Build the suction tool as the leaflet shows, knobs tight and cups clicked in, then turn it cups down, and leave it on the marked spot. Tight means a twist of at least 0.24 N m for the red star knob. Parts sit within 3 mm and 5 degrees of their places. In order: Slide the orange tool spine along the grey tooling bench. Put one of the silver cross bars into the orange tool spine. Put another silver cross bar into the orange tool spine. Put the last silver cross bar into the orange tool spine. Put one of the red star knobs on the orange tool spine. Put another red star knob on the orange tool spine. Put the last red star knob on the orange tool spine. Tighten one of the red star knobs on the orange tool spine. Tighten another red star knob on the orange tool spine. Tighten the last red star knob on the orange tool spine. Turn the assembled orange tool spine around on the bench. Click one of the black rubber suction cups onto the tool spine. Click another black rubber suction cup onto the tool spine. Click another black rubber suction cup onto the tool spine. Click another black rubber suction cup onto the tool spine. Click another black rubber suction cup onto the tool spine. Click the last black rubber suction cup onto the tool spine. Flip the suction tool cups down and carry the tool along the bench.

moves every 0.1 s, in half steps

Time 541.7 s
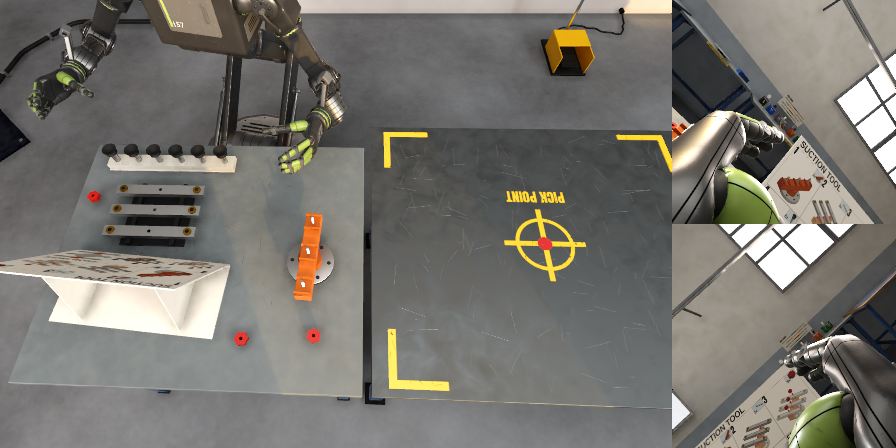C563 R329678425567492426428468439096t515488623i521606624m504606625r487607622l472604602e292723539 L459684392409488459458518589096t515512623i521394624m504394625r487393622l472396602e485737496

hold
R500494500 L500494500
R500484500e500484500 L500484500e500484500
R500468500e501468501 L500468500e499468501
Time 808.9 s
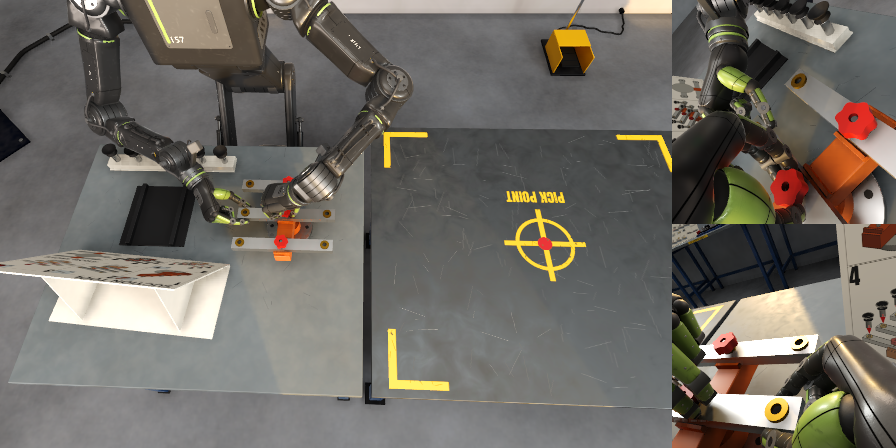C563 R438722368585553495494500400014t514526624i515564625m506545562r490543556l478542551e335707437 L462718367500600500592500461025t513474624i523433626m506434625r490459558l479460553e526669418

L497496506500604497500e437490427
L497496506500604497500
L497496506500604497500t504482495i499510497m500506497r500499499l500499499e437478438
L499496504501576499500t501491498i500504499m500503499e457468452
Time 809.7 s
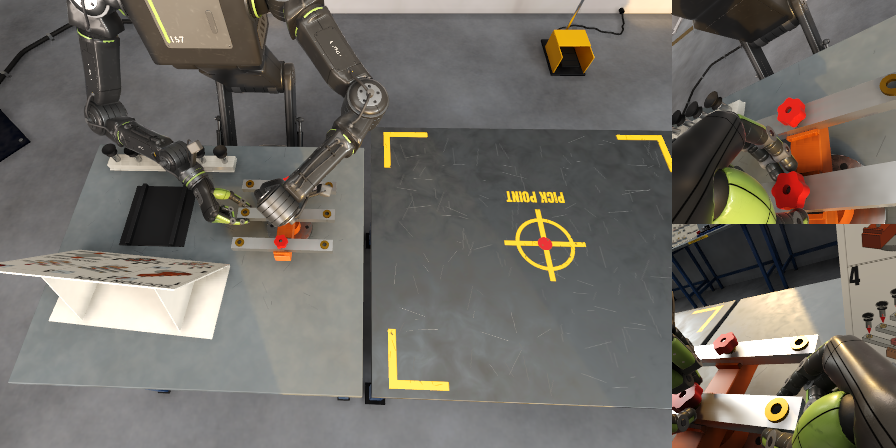C563 R438722368585553495494500400014t514526624i515564625m506545562r490543556l478542551e335707437 L462718368500600500536500407034t514479624i524430626m506431625r490459558l478460552e511662400

L499498501500424500500t501510500r500500502l500500503
L501498501500402500500t501505500m500492500r500501506l501501503
L501498501500396500500i500498500l501500502
L501498501500396500500r500500504l500500502
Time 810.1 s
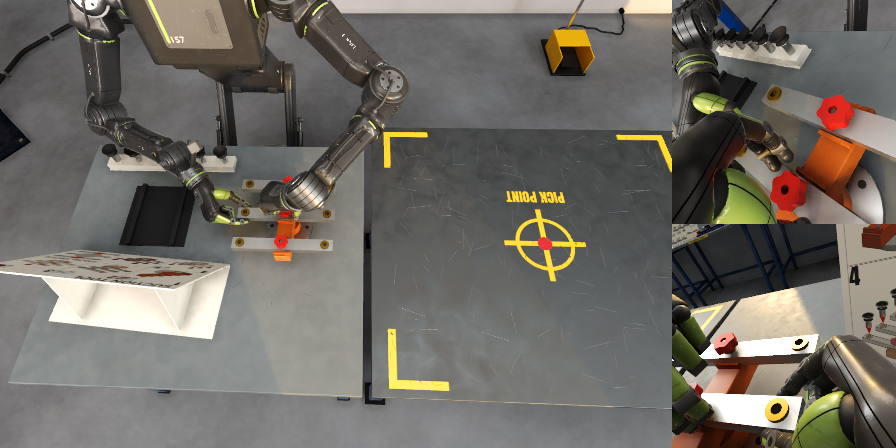C563 R438722368585553495494500400014t514526624i515564625m506545562r490543556l478542551e335707437 L462718368501600500589499453050t515486624i524421626m506421625r490460563l479460556e523663410

L500498500499396501500r500500502l500500502
L500496500499398501500r500500502
Rt506536485i506470487 L500496500499402501500l500500502
L499496499499408501500
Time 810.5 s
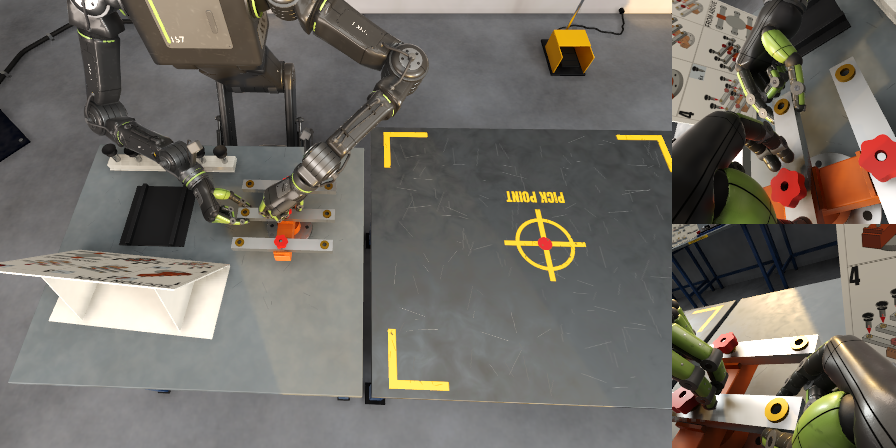C563 R438722368585553495494500400014t515526624i515564625m506545562r490543556l478542551e335707437 L462718368501600501597498526050t515486624i524421626m506421625r490460565l478460558e534661424

L499498501499416501500
L497498503499422501500l501501501e514502531
L497498503499422501500e503530528
L497498503500418500500e490558524
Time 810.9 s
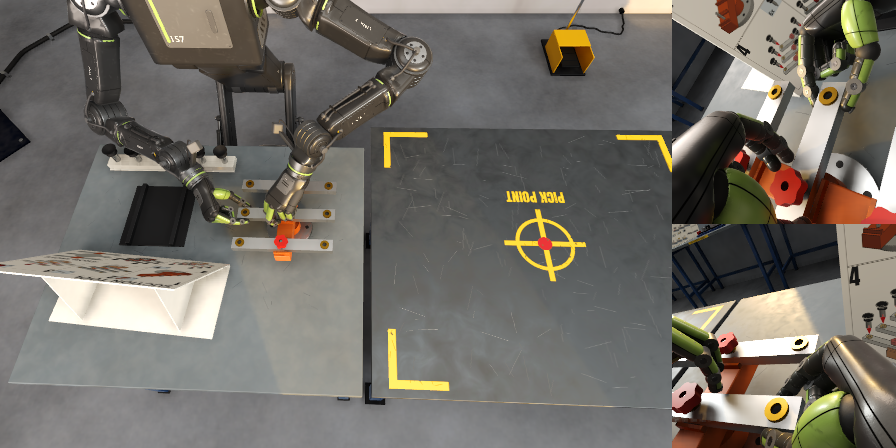C563 R438722368585553495495500400014t515526624i515564625m506545562r490543556l478542551e335707437 L462718368500600501565499576050t515486624i524421626m506421625r490460566l479461559e538662432

L499500501500410500500t500497500i500501500m500501500
L500498500500402500500t501491499i500504499m500504499r500500499l500500499e465566493
L499498501499398499500t500495500i500505500m500505500r500500501l500500501
L497500503499396499500t500496500i500505500
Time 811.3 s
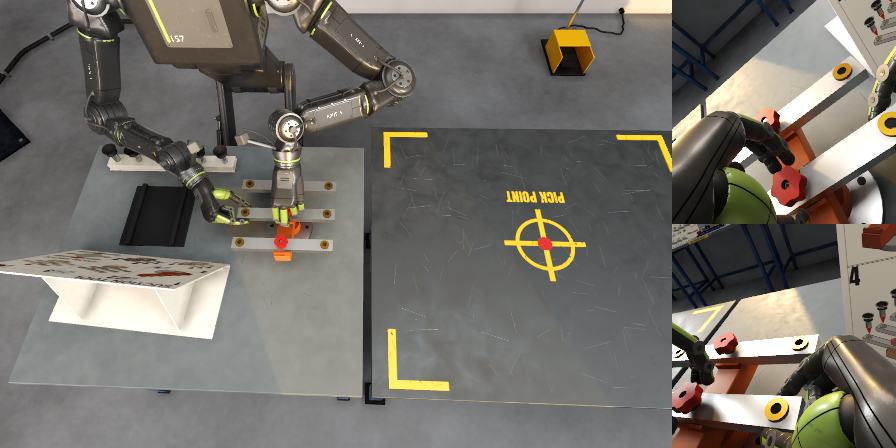C563 R438722368585553495494500400014t515526624i515564625m506545562r490543556l478542551e335707437 L462718368499600501497499600040t515480624i524425625m506425625r490460566l479461559e530676431

L497498503500412500500t499497500i500504500m500504500l500500501
L497498503501446499500i500505500m500505500
L500498503501478496500t500496500i500505500
L500498503500498497500t500497500i500504500m500504500
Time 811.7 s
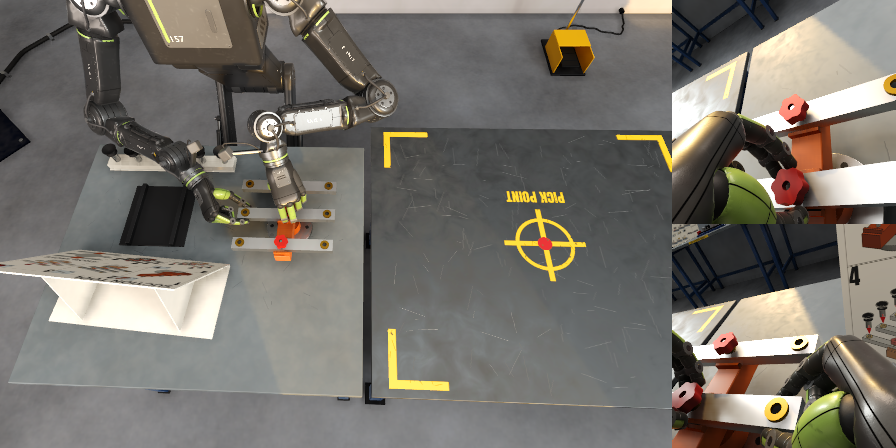C563 R438722368585553495495500400014t515526624i515564625m506545562r490543556l478542551e335707437 L462717367499600500464500593031t515476624i524431625m506430625r490460567l479461560e520685426

L499500501501524499500t500497500i500505500m500504500
L499500501501564499500t500496500i501500500m500504500e555452524
L499498501500594500500t500501500i500499500m500504500
L500496503500604500500t500495499i499504499m500502499r500500499l500500499
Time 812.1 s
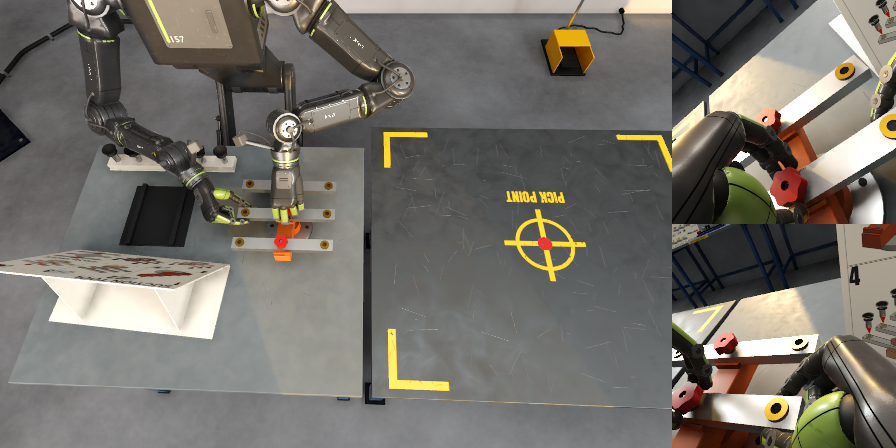C563 R438722368585553495494500400014t515526624i515564625m506545562r490543556l478542551e335707437 L462718367500600501505499600028t515475625i524431626m506433625r490460567l479461560e530677430

L499496501500602500500t500487497i499508498m500505498r500500497l500500497
L496496501501596501500t501480494i499512497m500508496l501500497e535428504
L496496504500590503500r500500497e524426487
L497496503500582503500t503481495m500509497r500500497l501499497e511444480
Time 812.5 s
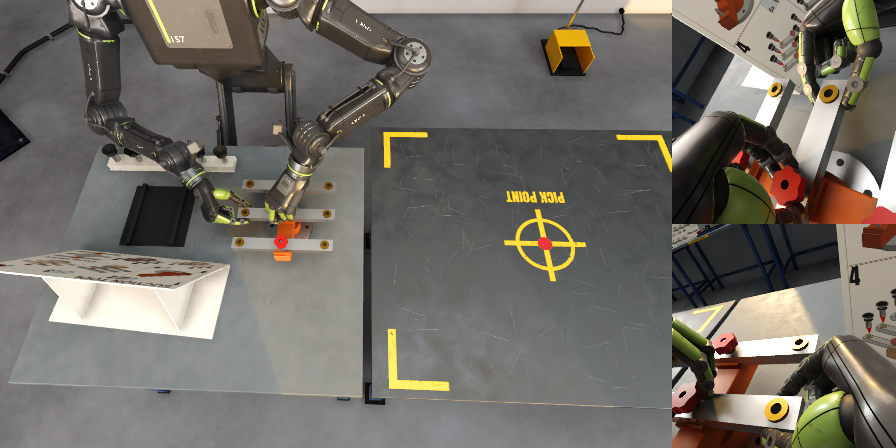C563 R438722368585553495495500400014t515526624i515564625m506545562r490543556l478542551e335707437 L462718368501600501575498566025t514473624i524432625m506433625r491460563l479461557e537662431

L497494503499578501500
L497494503499580501500i498511497r500500497l500500498
L496496504500586500500t503484495r500500497l500500498
L496496504500594500500t503487496i498509498m500507497l500500498
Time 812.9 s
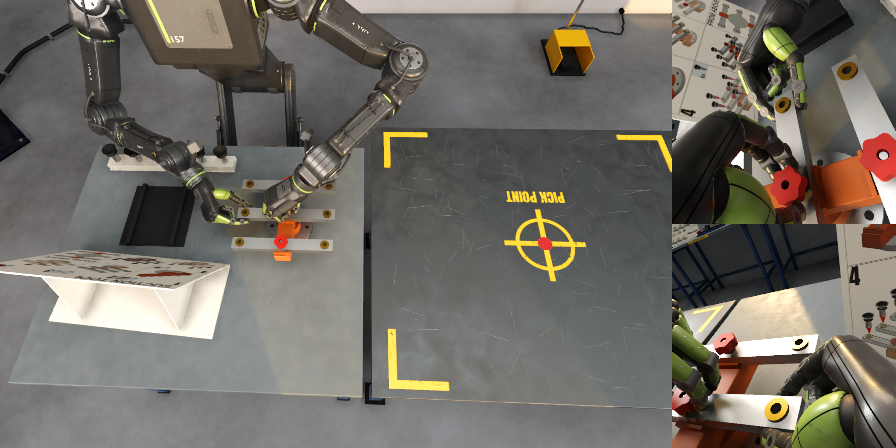C563 R438722368585553495494500400014t515526624i515564625m506545562r490543556l478542551e335707437 L462718367501600500599499510025t514473624i524432625m506433625r491460560l479460554e535660425

L496496504500600500500t503488497i499508498m500507498r499499497l500499498
L496496504500604500500t503485496i499509498l500499498
L496496507501604499500t503482495m500508497
L496496507501604499500t503480494i498510498m500508497r500499499l500499499e433498431
